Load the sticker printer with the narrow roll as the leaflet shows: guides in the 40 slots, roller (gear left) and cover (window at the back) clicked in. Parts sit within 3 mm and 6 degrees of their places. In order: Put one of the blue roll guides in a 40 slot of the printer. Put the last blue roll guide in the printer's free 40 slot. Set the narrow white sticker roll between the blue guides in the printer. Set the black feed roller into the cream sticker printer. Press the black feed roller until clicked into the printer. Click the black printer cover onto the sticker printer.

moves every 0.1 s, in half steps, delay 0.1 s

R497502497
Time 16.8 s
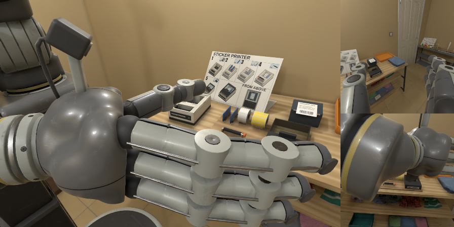C532 R512533292596513526525505403152t500408676i530590678m500590678r470590678e442435315

B505500500
B518500500
B533500500
B544500500
B548500499
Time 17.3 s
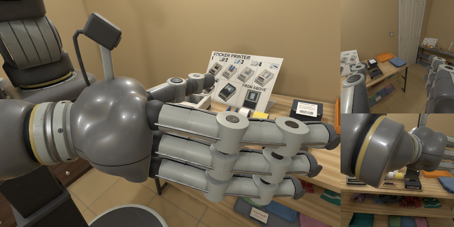C532 R519533300596513526526505404152t500408676i530590678m500590678r470590678e447435320

R497502497 B544500499
B533500500
B517500500
hold
hold
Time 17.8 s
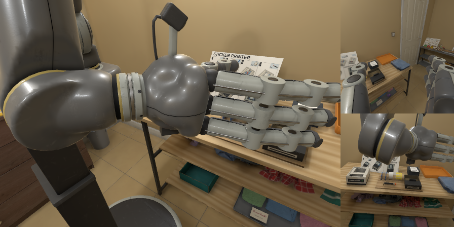C532 R531533313596514526525505403152t500408676i530590678m500590678r470590678e460435335

hold
hold
hold
hold
hold
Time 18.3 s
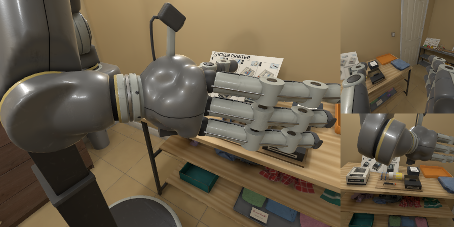C532 R530533312596514526525505403152t500408676i530590678m500590678r470590678e460435335

hold
hold
Ri500504499r500504499
Ri500514494r500514494
Ri500522488r500522488
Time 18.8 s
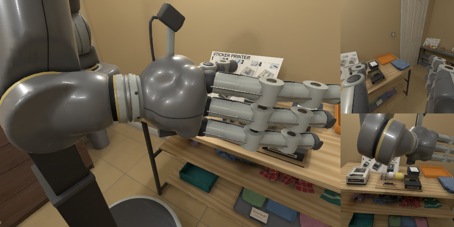C532 R530533312596513526525505403152t500408676i530593678m500590678r470593678e460435335

Ri500522487r500522487
Ri500516489r500516489
Ri500514489r500514489
Ri500510492r500510492
hold
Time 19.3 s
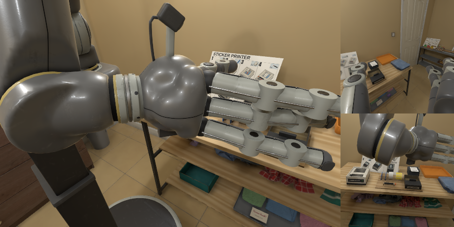C532 R530533312596514526525505403152t500407676i530620661m500590678r470620661e460435335

Rt500502500m500499500
R508510507497498501500t500510500m500490500
R521520518494498504500t500512500m500488500
R542532532491496507500t500511500m500489500
R559542544490494511500t500509499m500490499
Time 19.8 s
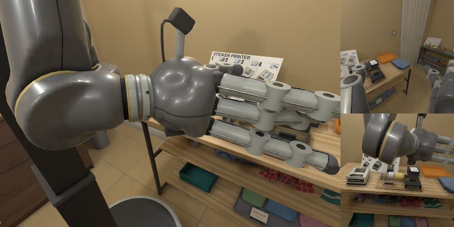C532 R533535314595515526526504404143t500415677i530625657m500581679r470625657e462435336

R566550553487494512500t500507499m500489499
R569552558485492514500t500506500m500489500
R565552563485492514500t500506500m500488500
R561552566484494516500t500507500m500487500
R558554569484494516500t500508500m500488500
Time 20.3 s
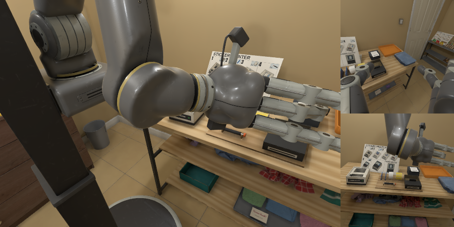C532 R552549331590531531534494406114t500427676i530625657m500563678r470625657e474438344

R555552572485492514500t500509500m500488500
R552552576485492514500t500509500m500488500
R547552578484494516500t500509500m500488500
R543550583482494515500t500509500m500488500e530506566
R540550586482492515500t500510500m500488500
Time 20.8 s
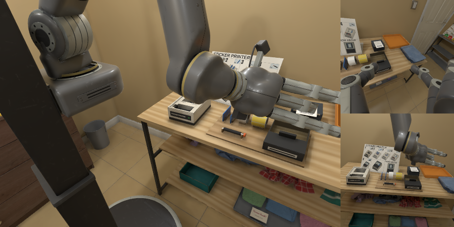C532 R566563350583545532542487410087t500437676i530625657m500547678r470625657e485440358

R533550586484492516500t500510500m500488500
R530548589485492514500t500510500m500488500
R525548592485494514500t500511500m500488500
R520546592485494514500t500511500m500488500
R515546595485492514500t500512500m500488500
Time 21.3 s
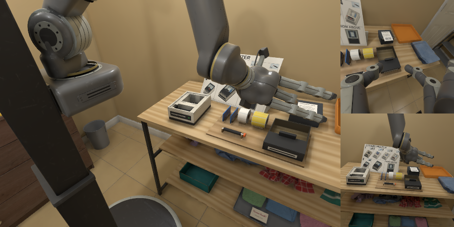C532 R576576375574560531551480416056t500450676i530625657m500530678r470625657e492443374

R511544595483492513500t500512500m500495500e514518575
R504542597483492513500t500513500m500495500
R498542597485492514500t500513500m500497500
R492540599485492514500t500513499
R488538600485494514500t500513500
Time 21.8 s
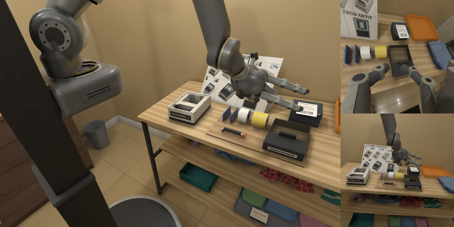C532 R578590404562574526561476425026t500469676i530625657m500518678r470625657e495447393

R482536598485494512500t500506498i500499501m500491497r500499501
R476534598485492512500t500501500i500500499m500499500r500499500
R472534598487492512500t500504499i500499500m500496499
R466534596487492512500t500513496i500497503m500485493r500497502e481530589
R458532593487494512500t500503501i500501499m500503501r500502499e474532591
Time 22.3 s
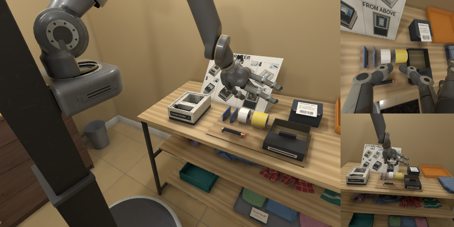C532 R572600432550584519569474433013t500478675i530623657m500514677r470623658e492452414

R454530594486494510500t500500501
R457530586488494509500
R460536577488494509500i500505496
R472538554491494507500i500505496
R484538528
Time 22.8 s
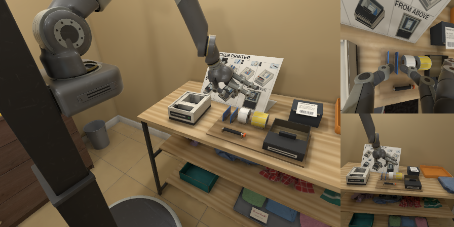C532 R561609456541590512576474440013t500481676i530621660m500517678r470625657e485458433

R493526508499498502500
hold
hold
hold
hold
hold
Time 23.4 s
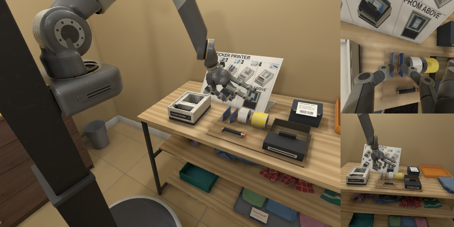C532 R560613458539591511577474441013t500480676i530625657m500517678r470625657e486462436

hold
R495502496
hold
hold
R493520491
R488538485498502499500
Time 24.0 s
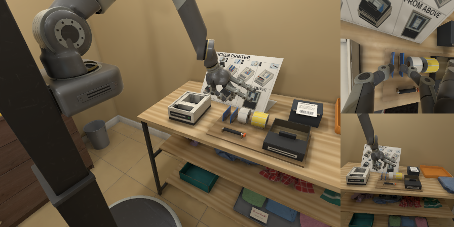C532 R560614457539591511577474441013t500480676i530625657m500517678r470625657e486462436

R488546485
R489544490
R493542491
R495538496
R499536497
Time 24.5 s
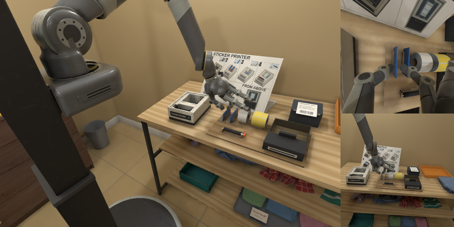C532 R558626455539591510576474441013t500480676i530625657m500517678r470625657e486472444

R499532497
R496518499
hold
hold
R499500497
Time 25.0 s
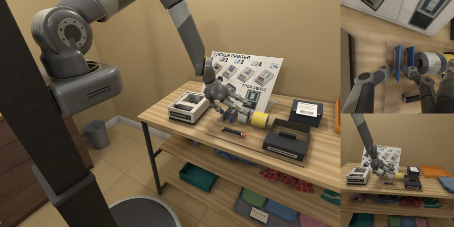C532 R558631455540591510576474441013t500480676i530625657m500517678r470625657e486478447

Rt500504500m500495500
Rt500505500
Rt500505500m500494500
Rt500505500m500494500
Rt500505500m500498500
Rt500505500m500500499
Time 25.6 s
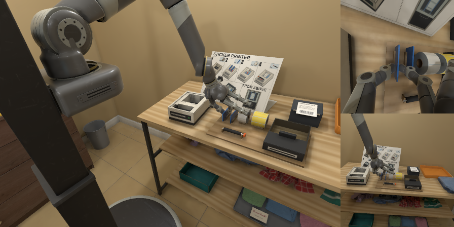C532 R558631455540591510576474441004t500485676i530625657m500512679r470625657e486478447

R496498499t500501500m500496499
R499480497t500511495i500498502m500478490r500498502
R499456497t500522487i500494505m500461477r500494505
R493430502t500531481i500492506m500452466r500492507
R485412507i500492506m500454467r500492506
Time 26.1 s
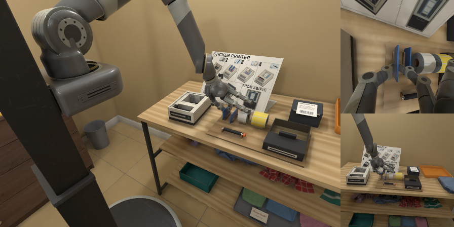C532 R558626455540591510576473441000t500488676i530623659m500509678r470623658e485473445

R467410522499498502500i500492506r500492506
R447422534501498503500i500492505m500454467r500492506
R432442548503496503500i500492505r500492505
R419464556502494505500i500492505r500492505
R413482560502496505500i500492505r500493505
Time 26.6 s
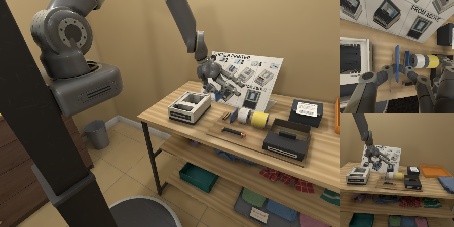C532 R548604462539591512577475442000t500489675i530610668m500509678r470611668e474453438

R412496562502496505500i500492505r500492505
R410504562501496504500i500492504r500494503
R413508560501496503500i500492504r500500499
R418518558503496503500i500494503r500500499
R428528549502496505500i500496502r500497501
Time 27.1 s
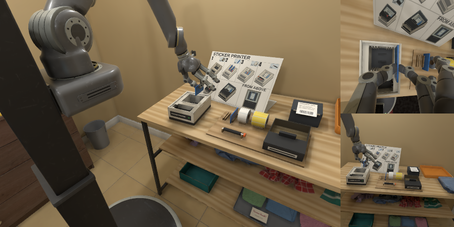C532 R524602480535593515580479444000t500489675i530599674m500509678r470601674e458449446

R453536530502496505500r500494503
R479536512r500493503
R494524500
R496510499
hold
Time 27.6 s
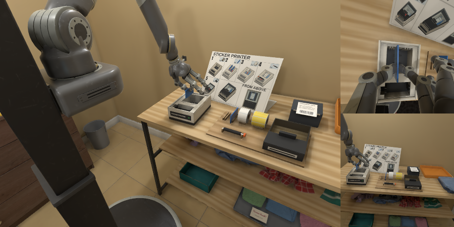C532 R514609488531593518582483446000t500489675i530595676m500509678r470595676e453455453

hold
Ri500508496r500508497
Ri500519489r500518490
Ri500519489r500519489
Ri500518488r500518488
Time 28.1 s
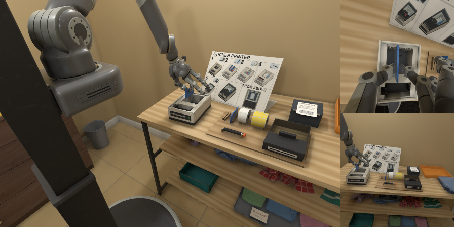C532 R514610488531593518582483446000t500489675i530606670m500509678r470605671e453455453

Ri500515488r500516488
Ri500512490r500513490
hold
hold
hold
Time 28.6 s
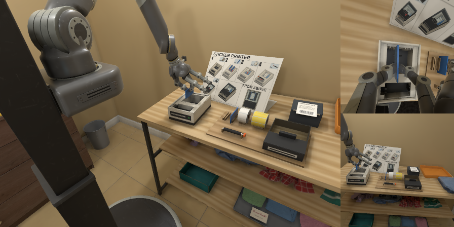C532 R514610488531593518582483446000t500489675i530625656m500509678r470626656e453455453

R496504499501502498500
R496506501501504496500
R495510502501506496500
R496512505503506499500
R497512503503504499500
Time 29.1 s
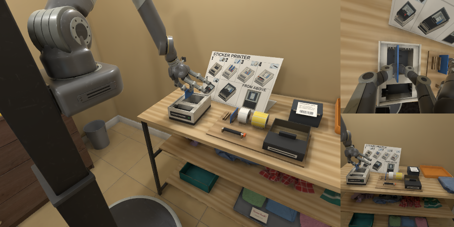C532 R514611489534593517580482443000t500489675i530626656m500509678r470626656e450457456

R498512499501502498500
R496512499
R496512499
R499512497
R499512497
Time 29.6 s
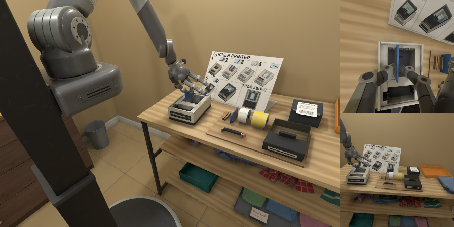C532 R513614489534592517579481442000t500489675i530626656m500509678r470626656e448460459

R499512497
R499512497
R497512497
R497512497
R497512497
